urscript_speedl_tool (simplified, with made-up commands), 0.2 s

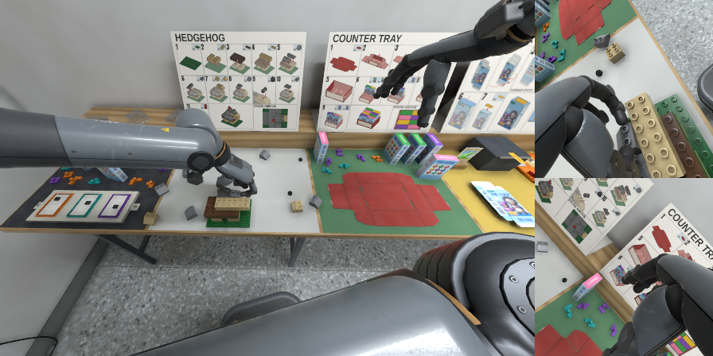R 280 191 355, 0 100 0, -25 0 97, 96, tips 17 -13 122, 29 106 123, 6 107 125, -18 107 121. L -93 431 296, -27 96 -1, -95 -27 -16, 14, tips 17 -25 108, 26 -66 110, 6 -45 63, -14 -42 57. Head -14 51. Camera 497, 0 77 63, 100 0 0

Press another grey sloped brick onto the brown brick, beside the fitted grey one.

right: speedl(in_tool([0.000, 0.000, 0.000, 0.00, 0.00, 0.00]), a=5)
right: rq_move(0)
right: set_thumb([0.000, 0.000, 0.000])
right: set_index([0.000, 0.000, 0.000])
right: set_middle([0.000, 0.000, 0.000])
right: set_ring([0.000, 0.000, 0.000])
left: speedl(in_tool([0.000, 0.001, 0.010, 0.00, 0.00, 0.00]), a=5)
left: rq_move(255)
left: set_thumb([0.000, 0.000, 0.000])
left: set_index([0.000, 0.000, 0.000])
left: set_middle([0.000, 0.000, 0.000])
left: set_ring([0.000, 0.000, 0.000])
set_head([0.00, 0.00])
